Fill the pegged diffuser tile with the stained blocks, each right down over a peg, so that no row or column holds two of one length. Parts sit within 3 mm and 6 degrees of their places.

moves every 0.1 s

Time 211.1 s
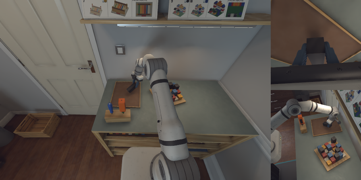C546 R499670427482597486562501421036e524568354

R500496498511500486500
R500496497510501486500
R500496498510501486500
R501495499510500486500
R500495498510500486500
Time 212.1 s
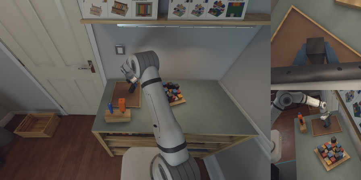C546 R499666426529593522561500421036e509555342

R499494498511501486500
R499494498511500486500
R499494498510500486500
R499494497510500486500
R499494497510501486500
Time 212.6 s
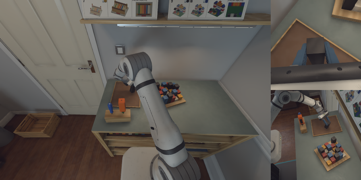C546 R499663425550578538561499421036e502556339

R498494496510501487500
R498495497509500488500
R498496497508500490500
R497498496507500492500
R497502496505500494500
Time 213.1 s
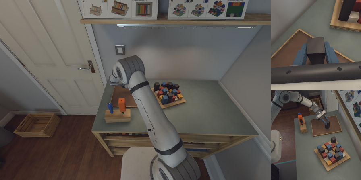C546 R497661423563560548561500421036e495559338

R497506496502500496500
R498508497
R499508499
R500509500
R501509500
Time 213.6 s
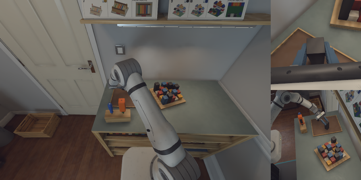C546 R497665422565557549561499421036e492563339

R500507500501500500500
R500505500
R500504499
R500503500
hold
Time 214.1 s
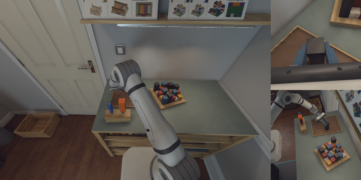C546 R497668422565557550561500420036e492564340

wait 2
R500501500
R500503500
R500504500
R500500500
hold
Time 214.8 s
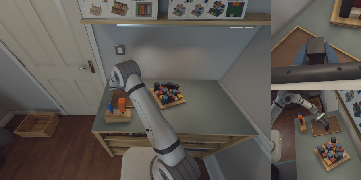C546 R497668422566557550561500421036e492565340

hold
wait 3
R500500500500500500522
hold
hold
hold
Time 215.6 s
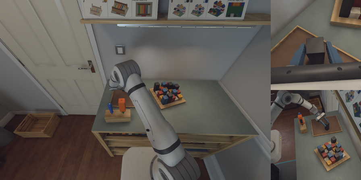C546 R497668422565557550561500421050e492565340

hold
hold
R499498499
R497493496
R493487494
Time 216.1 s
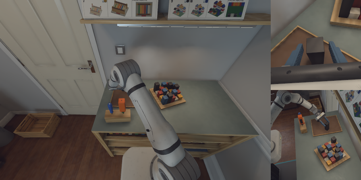C546 R496666421565557550561500421058e492564339

R490482492
R489481492
R490483492
R492486494
R496492496
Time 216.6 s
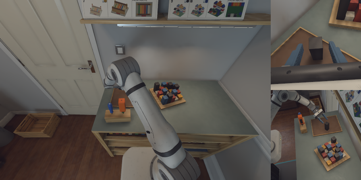C546 R491658418565557550561500421058e491558334

hold
hold
R502499502498500502489
R504498504496500505500
R505498504494500509500
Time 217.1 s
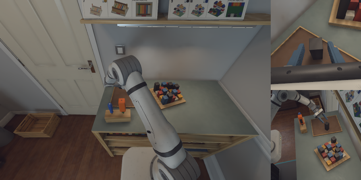C546 R492657419563561548561500421048e492557334

R504500503492500511500
R503500501490500512500
R502500502490500513500
R502500501490500514500
R502500501490500514500
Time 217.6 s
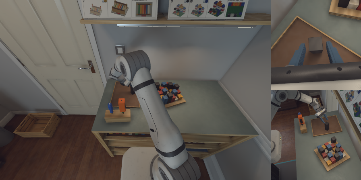C546 R493657419547581536560500420047e500552334

R502499501489500513500
R502499501489500513500
R501499502490500514500
R501499501490500514500
R502499501490500513500
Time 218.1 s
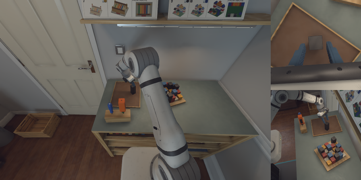C546 R494657420527594520560499420047e508550336

R502500501490500513500
R501499501491500512500
R501499501492500511500
R501499501493500510500
R501500501494500509500
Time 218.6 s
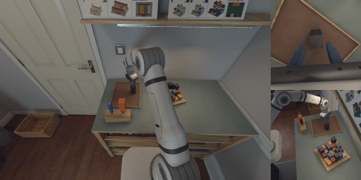C546 R495657421508600506560500420047e514551340

R501501501495500507500
R501502501495500505500
R501505501497500504500
R502508501
R502506500499500501500
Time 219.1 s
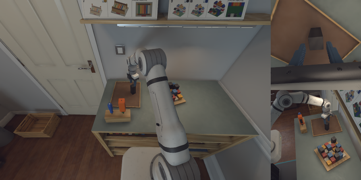C546 R495659421501600500560500420047e517553343

hold
hold
R500500500
hold
R500503500
R499508499
